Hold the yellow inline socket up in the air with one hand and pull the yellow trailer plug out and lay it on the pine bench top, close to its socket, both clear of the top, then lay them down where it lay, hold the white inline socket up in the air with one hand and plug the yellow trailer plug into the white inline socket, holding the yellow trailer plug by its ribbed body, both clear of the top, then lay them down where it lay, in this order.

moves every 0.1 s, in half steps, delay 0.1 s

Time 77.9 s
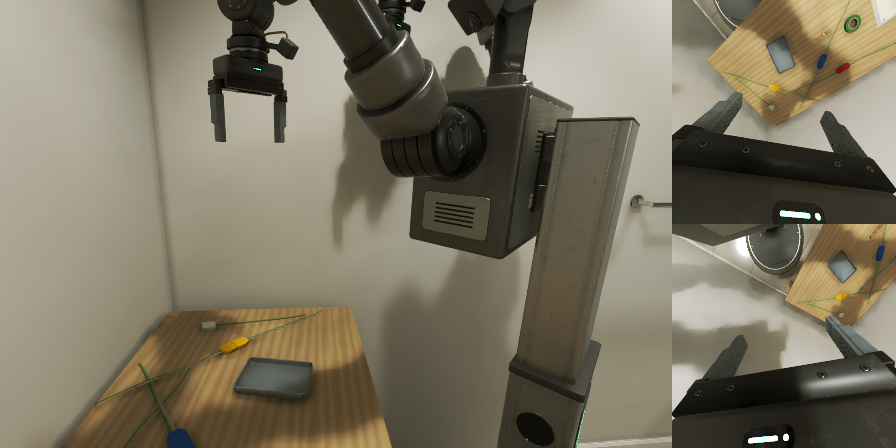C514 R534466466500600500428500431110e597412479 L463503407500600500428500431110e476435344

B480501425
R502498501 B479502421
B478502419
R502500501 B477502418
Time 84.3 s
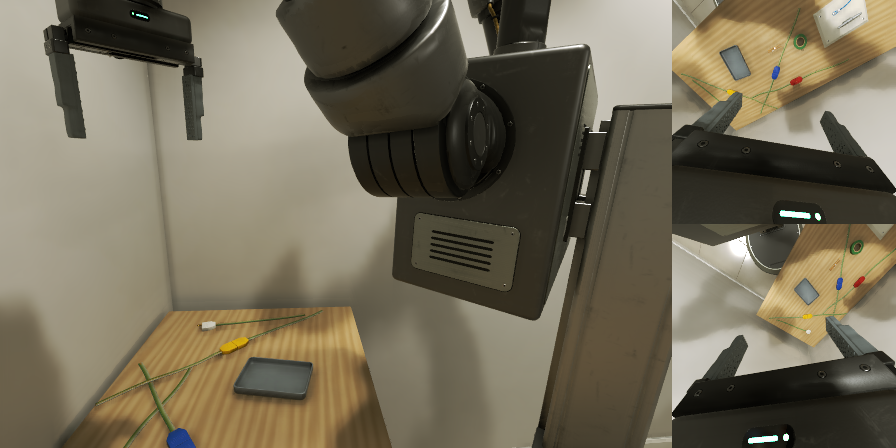C514 R507466415500600500437500422110e567412436 L444503347500600500437500422110e464435287

hold
hold
hold
hold
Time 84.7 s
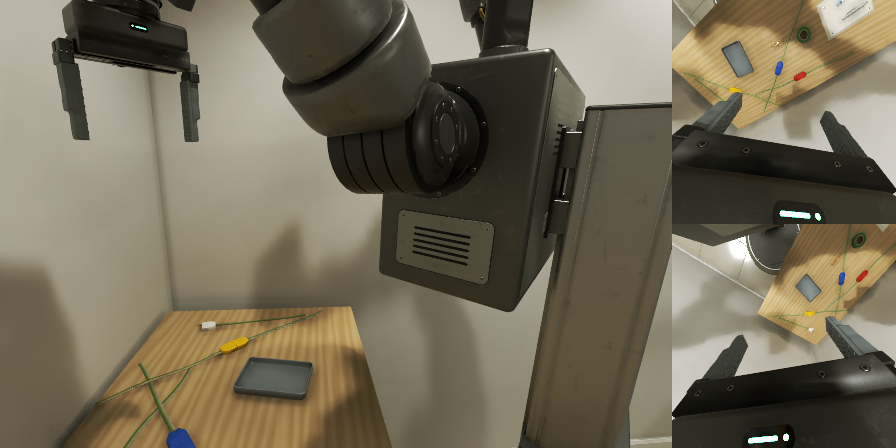C514 R507466417500600500436500423110e567412437 L443503349500600500436500423110e462435290

hold
hold
hold
hold
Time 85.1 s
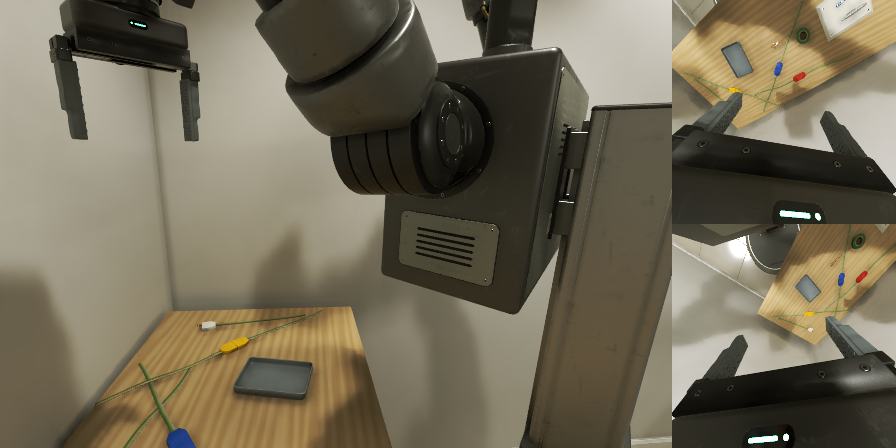C514 R506466418500600500436500423110e567412437 L442504350500600500436500423110e462435289

hold
hold
R489518507502494499460 L504534480503502490460e502512480
R475538520503486497460 L503572461503504482460e501526461
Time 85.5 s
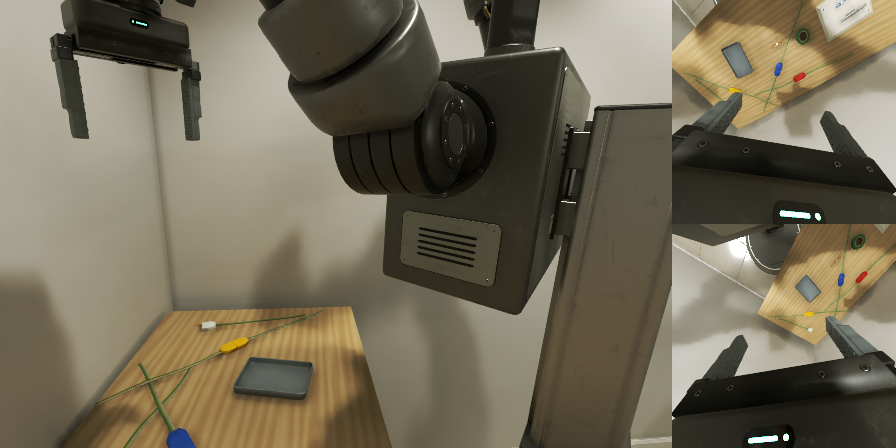C514 R506467417500600501437501422110e566413437 L444505348502600500436502423110e463436288

R467554526504482495460 L505596447506506475460e498538449
R464556523503480497460 L509602442509506471460e494546450
R464562523505478497468 L514608439509504469469e479568446
R465566525505476497500e463522525 L521612437512504468500
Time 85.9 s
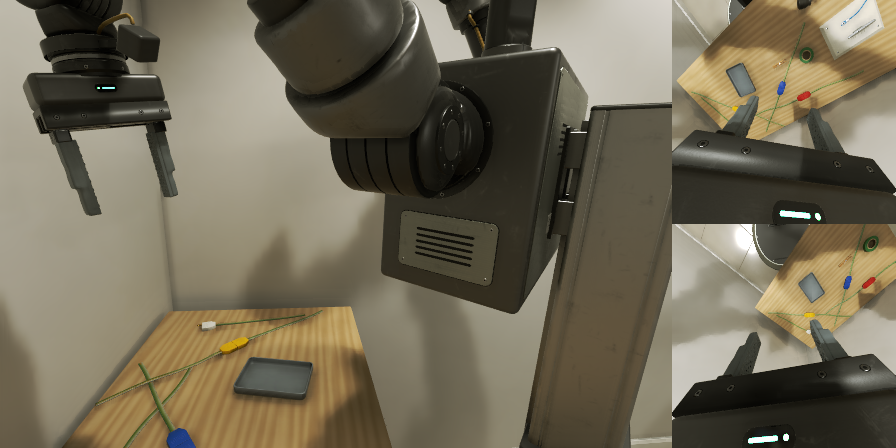C514 R499479422503600503449505414055e558417444 L445527336522597505435519426054e460446277

R463570526505476497500 L523614442514504467500e470596445
R457574525502474499500 L526616449514502467500e478590456
R455582524502472501500 L532614457517500465500e480594461
R455586524501474504500 L538606470520500466500e484598464
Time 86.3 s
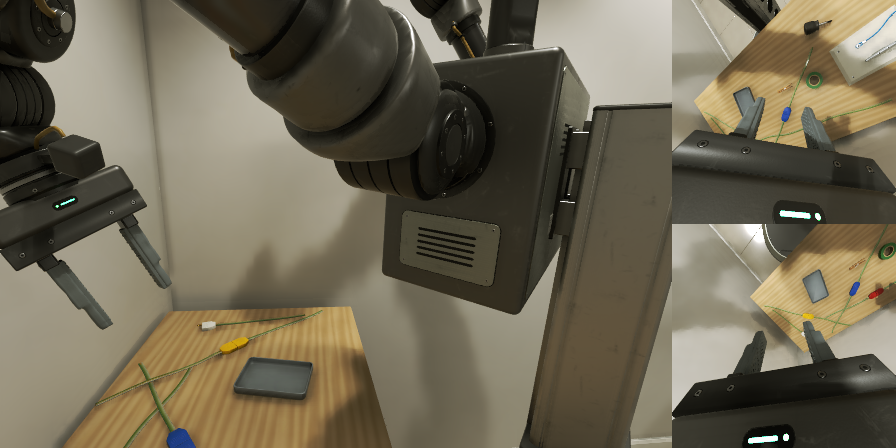C514 R490495427504600507467507406052e549423449 L451551325546587516442543431052e455467266

R456590520502474507500e450546543 L546596485522498467500e487588473
R456592514502474509500e449550539 L554586501522496469500
R455596510501472511500e452550534 L562576523526494470500
R455596505500474513500e457548531 L563562540526492474500
